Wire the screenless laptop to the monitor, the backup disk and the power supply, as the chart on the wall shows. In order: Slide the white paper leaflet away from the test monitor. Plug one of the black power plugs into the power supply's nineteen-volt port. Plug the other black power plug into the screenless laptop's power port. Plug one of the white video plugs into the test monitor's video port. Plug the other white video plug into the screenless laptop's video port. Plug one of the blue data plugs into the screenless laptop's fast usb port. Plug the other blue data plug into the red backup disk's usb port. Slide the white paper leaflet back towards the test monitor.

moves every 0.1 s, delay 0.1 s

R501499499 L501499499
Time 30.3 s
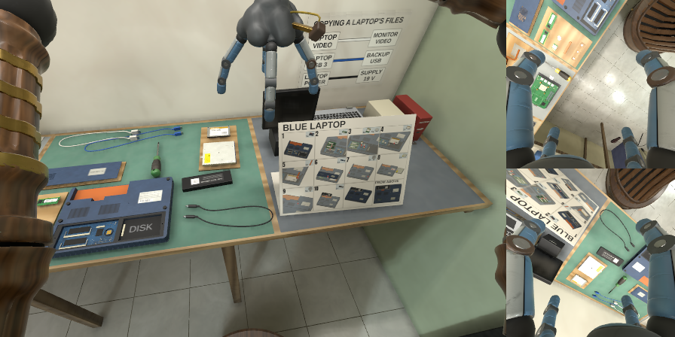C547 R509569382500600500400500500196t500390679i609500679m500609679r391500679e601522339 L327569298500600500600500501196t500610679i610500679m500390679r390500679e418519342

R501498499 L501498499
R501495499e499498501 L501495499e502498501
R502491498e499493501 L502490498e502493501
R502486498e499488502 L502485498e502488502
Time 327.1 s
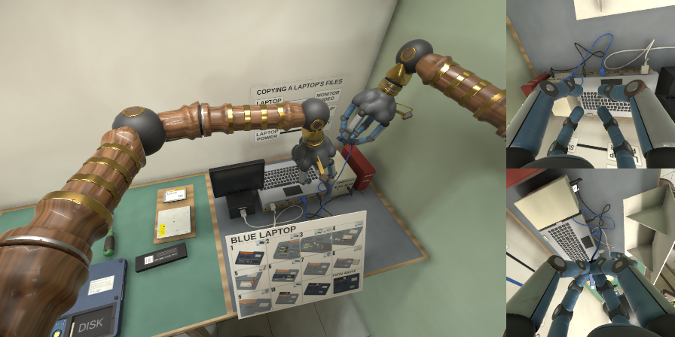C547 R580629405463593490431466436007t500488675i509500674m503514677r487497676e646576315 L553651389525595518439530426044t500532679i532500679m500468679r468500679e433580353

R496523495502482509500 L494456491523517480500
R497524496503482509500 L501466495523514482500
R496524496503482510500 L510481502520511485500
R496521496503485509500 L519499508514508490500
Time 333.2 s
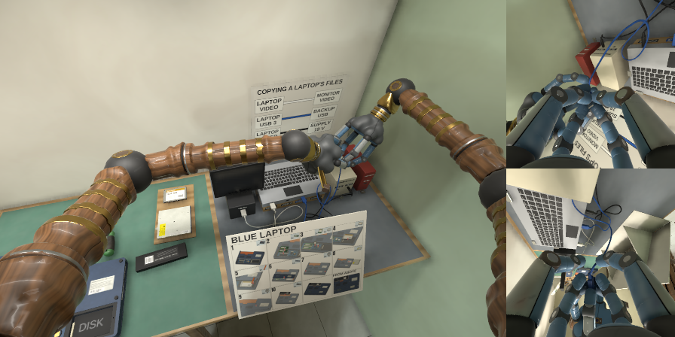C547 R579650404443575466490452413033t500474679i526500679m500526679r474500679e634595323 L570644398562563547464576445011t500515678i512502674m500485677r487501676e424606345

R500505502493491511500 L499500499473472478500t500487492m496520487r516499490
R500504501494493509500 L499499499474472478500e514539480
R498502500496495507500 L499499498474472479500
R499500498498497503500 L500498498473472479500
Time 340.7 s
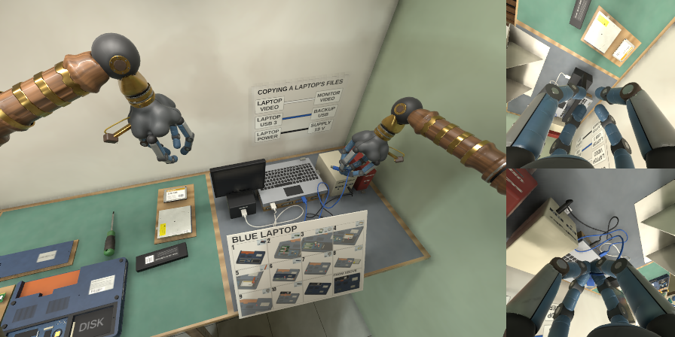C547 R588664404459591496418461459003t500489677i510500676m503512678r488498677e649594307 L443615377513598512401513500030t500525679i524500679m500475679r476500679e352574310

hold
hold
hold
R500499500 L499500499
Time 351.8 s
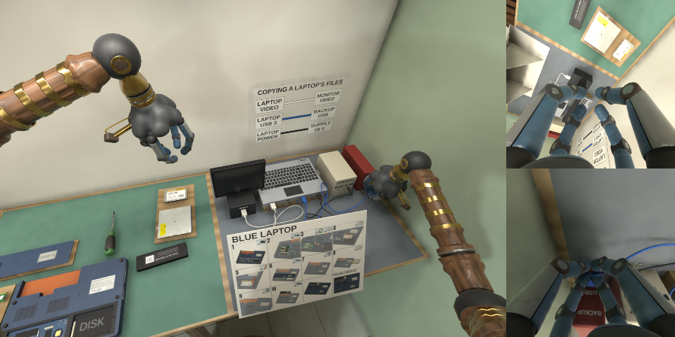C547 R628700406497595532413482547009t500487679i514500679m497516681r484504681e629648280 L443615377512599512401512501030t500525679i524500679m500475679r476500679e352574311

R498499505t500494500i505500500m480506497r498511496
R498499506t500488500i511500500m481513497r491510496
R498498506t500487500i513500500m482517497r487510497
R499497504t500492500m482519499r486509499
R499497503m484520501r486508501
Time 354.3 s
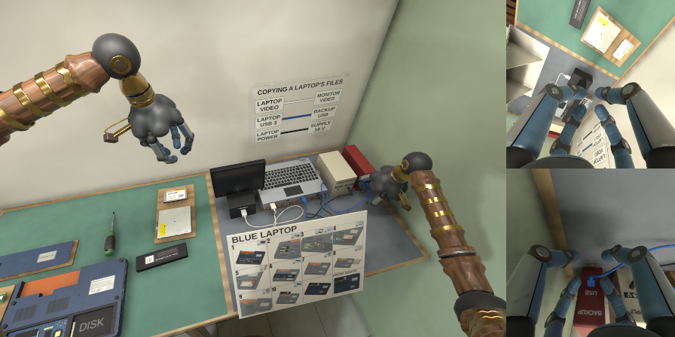C547 R629700405497594533413482547061t500460679i539500679m500540679r460500679e629648278 L444615377512599511401512501030t500525679i524500679m500475679r476500679e352574311

R501472495 L543508479491510501500i506500500
R501467495 L552510475489513501500e536502537
R498463496 L557511473488514500500e541504538
R493459498 L557510473487514499500e543506536
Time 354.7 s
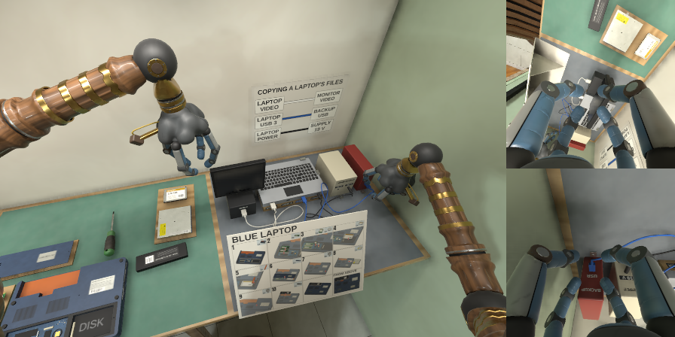C547 R629687403498594533414482547061t500460679i539500679m500540679r460500679e631646278 L463619367512599495402513515041t500531679i531500679m500470679r469500679e363574322

R485452504 L556510472487514498500e545511533
R477447508 L555511472487513497500e547514530
R473444511 L555512473487513496500e550518527
R472446511 L555512473487513495500e552519524
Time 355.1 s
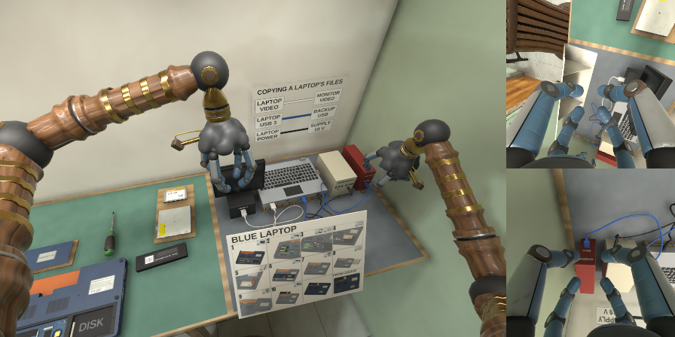C547 R622666405498594533414482547061t500460679i539500679m500540679r460500679e635640284 L488624355511596473407520532042t500531679i531500679m500470679r469500679e382578337

R476455509500500500500 L556512473488513495500e551520520
R482466506 L556512475489512495500e553520517
R491481503 L557514485491509496500e557517515
L557516496495505497500e555512512
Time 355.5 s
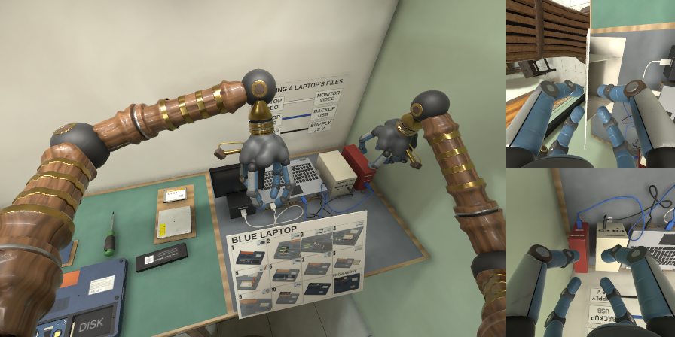C547 R613649409498594533414482547061t500460679i539500679m500540679r460500679e637631295 L514630344510588454416532544042t500531679i531500679m500470679r469500679e405586346

R499499499 L547516504e545508508
L534512507e532505504
L516506504e517502502
L503501501501499499500e503501500
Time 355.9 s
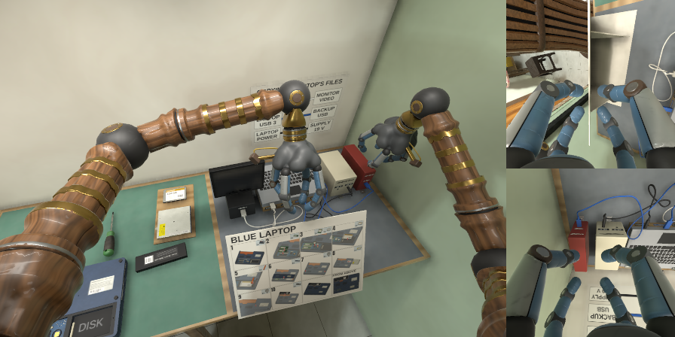C547 R612649409498594533414482547061t500460679i539500679m500540679r460500679e636630295 L532636345509586451418535546042t500531679i531500679m500470679r469500679e425590350

hold
hold
hold
hold
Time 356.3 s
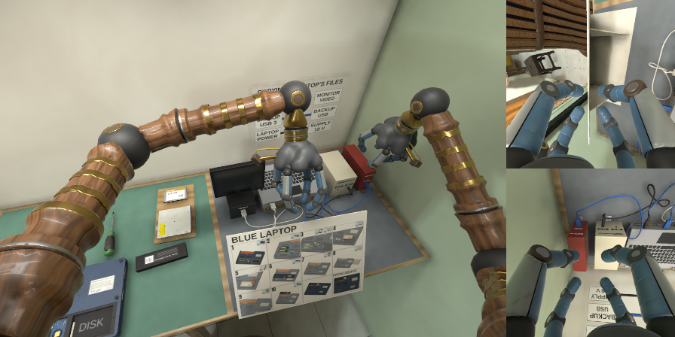C547 R612648409498594533414482547061t500460679i539500679m500540679r460500679e636630296 L533636346510587451418535545042t500531679i531500679m500470679r469500679e426590351

L499499500
R499499499 L499499500
R499499499
hold
hold
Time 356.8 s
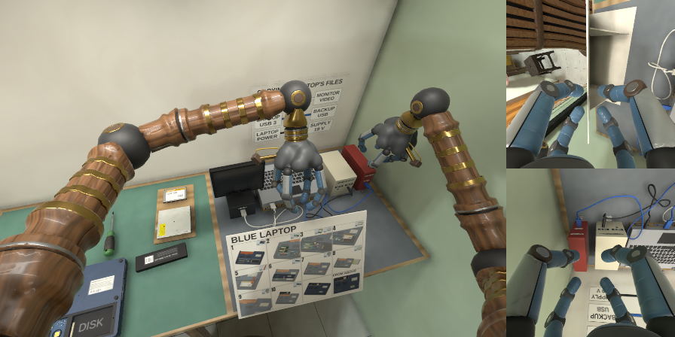C547 R613649409498594533414482547061t500460679i539500679m500540679r460500679e636630296 L533636346510587451418535545042t500531679i531500679m500470679r469500679e426589351

L499505496
L500510492
L501516488
L501520485
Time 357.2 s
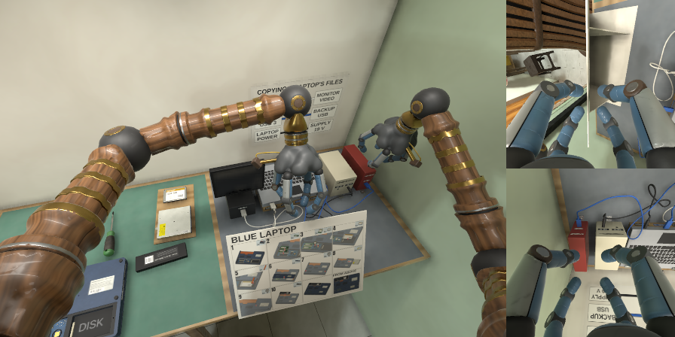C547 R613649409498594533414482547061t500460679i539500679m500540679r460500679e636630295 L533639344510587451418535545042t500531679i531500679m500470679r469500679e426591350

L501521484e499514496
L500520485e500511497
L500517487e501510497
L500513490e501507498
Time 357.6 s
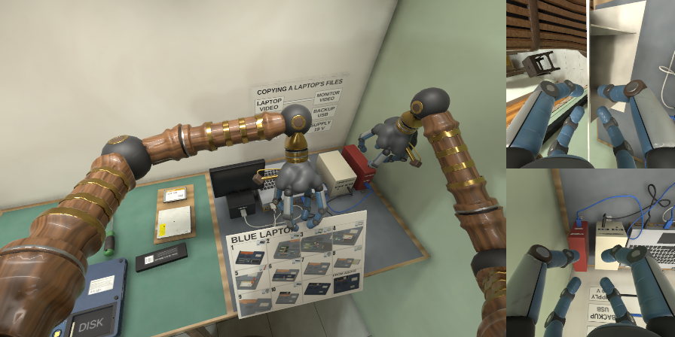C547 R613649409498594533414482547061t500460679i539500679m500540679r460500679e636630296 L534648338510587451418535545042t500531679i531500679m500470679r469500679e425597349

L500507494e502504499
hold
hold
hold
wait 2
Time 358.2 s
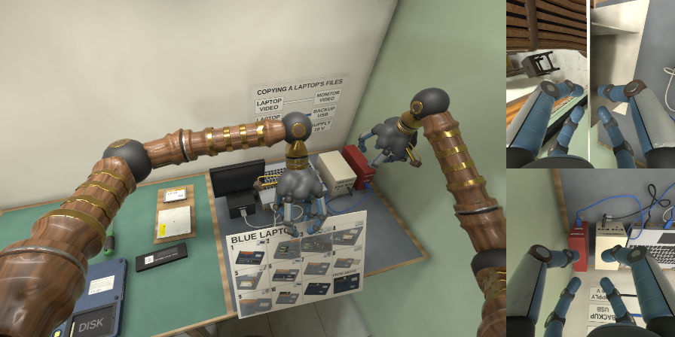C547 R613649409498594533414482547061t500460679i539500679m500540679r460500679e636630296 L534651336510587451418535545042t500531679i531500679m500470679r469500679e425599348

L498499498
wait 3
Lt500495500i494500500m500505500r506500500
Lt500489500i489500500m500511500r511500500
Lt500488500i488500500m500512500r512500500
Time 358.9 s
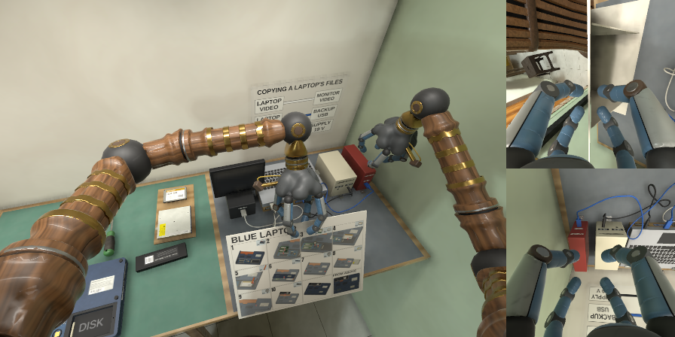C547 R613649409498594533414482547061t500460679i539500679m500540679r460500679e636630296 L534651336510587451418535545040t500530679i530500679m500470679r470500679e425599348

Lt500488500i487500500m500513500r513500500
Lt500498499i496500498m500504498r504500498
Lt500495497i491500495m500508495r509500495
Lt500493496i488500493m500512493r511500493
